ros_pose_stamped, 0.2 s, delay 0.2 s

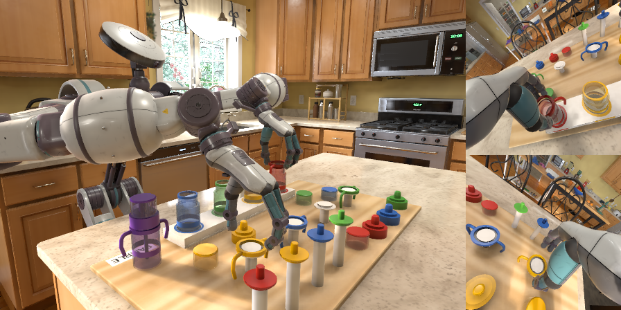R 867 -221 103, -1 0 -100, 100 2 -1, 79, tips 21 8 153, 34 107 155, 9 108 154. L 658 179 138, 0 -2 -100, -99 -16 0, 54, tips 21 -19 153, 34 -93 155, 9 -94 154. Base. Camera 1218 -667 373, -65 73 -21, 74 67 0
right_pose: {position: {x: 0.8666, y: -0.2210, z: 0.1030}, orientation: {x: -0.699, y: -0.715, z: 0.001, w: 0.003}}
right_gripper: {position: 0.0790}
right_thumb: {thumb_x: 0.0212, thumb_y: 0.0080, thumb_z: 0.1530}
right_index: {index_x: 0.0335, index_y: 0.1071, index_z: 0.1549}
right_middle: {middle_x: 0.0091, middle_y: 0.1077, middle_z: 0.1545}
left_pose: {position: {x: 0.6579, y: 0.1793, z: 0.1381}, orientation: {x: 0.762, y: -0.648, z: 0.009, w: 0.007}}
left_gripper: {position: 0.0536}
left_thumb: {thumb_x: 0.0213, thumb_y: -0.0193, thumb_z: 0.1534}
left_index: {index_x: 0.0342, index_y: -0.0932, index_z: 0.1550}
left_middle: {middle_x: 0.0090, middle_y: -0.0936, middle_z: 0.1545}
base: {forward: 0.0000, left: 0.0000, turn_left: 0.000}

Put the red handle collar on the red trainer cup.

right_pose: {position: {x: 0.8667, y: -0.2211, z: 0.1030}, orientation: {x: -0.699, y: -0.715, z: 0.001, w: 0.003}}
right_gripper: {position: 0.0789}
right_index: {index_x: 0.0335, index_y: 0.1065, index_z: 0.1549}
right_middle: {middle_x: 0.0091, middle_y: 0.1071, middle_z: 0.1545}
left_pose: {position: {x: 0.6577, y: 0.1791, z: 0.1274}, orientation: {x: 0.762, y: -0.648, z: 0.009, w: 0.007}}
left_gripper: {position: 0.0389}
left_thumb: {thumb_x: 0.0224, thumb_y: -0.0371, thumb_z: 0.1512}
left_index: {index_x: 0.0322, index_y: -0.0842, index_z: 0.1530}
left_middle: {middle_x: 0.0087, middle_y: -0.0851, middle_z: 0.1526}
base: {forward: 0.0000, left: -0.0001, turn_left: 0.000}
